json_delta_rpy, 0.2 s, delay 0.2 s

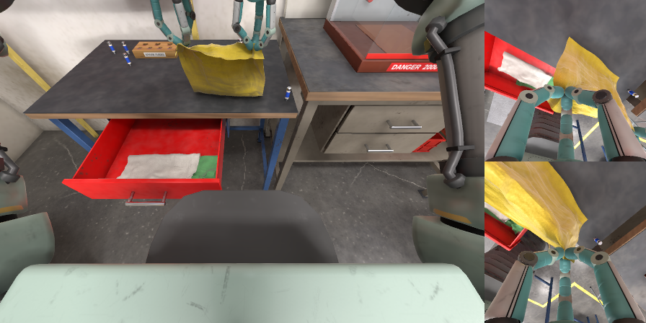R 580 -31 1007, 7 0 -100, 26 -97 2, 3, tips 0 -10 145, 7 3 143, -9 5 144. L 596 150 1007, 7 0 -100, 86 -50 6, 0, tips 0 8 144, 8 -6 144, -6 -1 142. Base. Head 0 55. Camera 98 0 1185, 57 0 -82, 0 -100 0

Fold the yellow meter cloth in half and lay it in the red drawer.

{"right": {"position": {"x": -23.3, "y": -2.9, "z": 10.6}, "rotation": {"roll": 0.0, "pitch": 1.2, "yaw": 0.0}, "grip": 0.00}, "left": {"position": {"x": -22.5, "y": -3.0, "z": 10.3}, "rotation": {"roll": 0.0, "pitch": 1.2, "yaw": -0.3}}}
